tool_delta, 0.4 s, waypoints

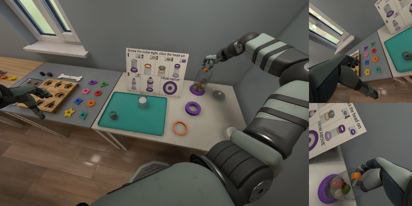R 330 411 568, -1 100 0, -33 0 94, 20, tips 13 23 104, 20 55 105, 6 55 105, -8 35 50. L -403 313 216, 0 100 0, 34 0 -94, 81, tips 13 10 103, 18 -89 104, 3 -89 105, -11 -90 102. Base. Head -20 54. Camera 612, 0 81 59, 100 0 0

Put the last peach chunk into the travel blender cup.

R482501517500500500486t499505499i500498500m500497499r500500501 L500500500500499500500 B500500500
